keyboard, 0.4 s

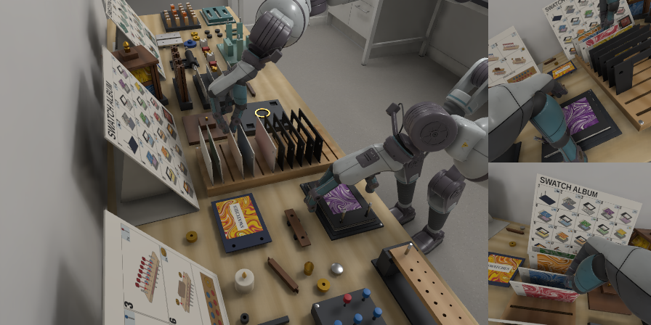R -43 542 736, 4 95 -29, -100 2 -8, 0, tips 22 50 153, 25 67 155, 9 55 79. L 228 617 558, -7 99 11, 96 3 29, 119, tips 21 22 146, 30 -138 150, 6 -139 149. Base. Camera 650, 0 67 74, 100 1 0

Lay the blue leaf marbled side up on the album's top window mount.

R> d2 r56 k1 j1 thumb 1 0 1 middle 0 1 -1 L> d1 r20
